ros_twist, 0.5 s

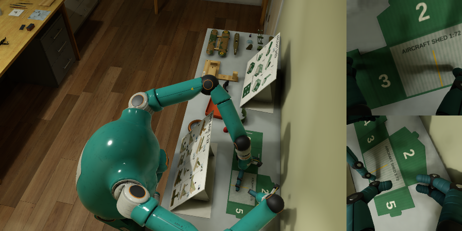R 605 -117 54, 2 50 -87, 83 -49 -26, 45, tips 0 -31 129, 12 30 130, -12 30 130. L 573 33 9, 23 -13 -96, -55 -84 -2, 126, tips 0 102 126, 12 -102 129, -12 -102 129. Base. Camera 243 -774 1393, -2 65 -76, 100 1 -2

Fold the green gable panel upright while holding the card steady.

right_twist: {linear: {x: 0.000, y: 0.000, z: 0.000}, angular: {x: 0.00, y: 0.00, z: 0.00}}
right_gripper: {position: 0.045}
right_thumb: {thumb_x: 0.000, thumb_y: 0.000, thumb_z: 0.000}
right_index: {index_x: 0.000, index_y: 0.000, index_z: 0.000}
right_middle: {middle_x: 0.000, middle_y: 0.000, middle_z: 0.000}
left_twist: {linear: {x: -0.031, y: 0.006, z: -0.033}, angular: {x: 0.00, y: 0.00, z: -0.06}}
left_gripper: {position: 0.126}
left_thumb: {thumb_x: 0.000, thumb_y: 0.000, thumb_z: 0.000}
left_index: {index_x: 0.000, index_y: 0.000, index_z: 0.000}
left_middle: {middle_x: 0.000, middle_y: 0.000, middle_z: 0.000}
cmd_vel: {linear: {x: 0.000, y: 0.000}, angular: {z: 0.000}}
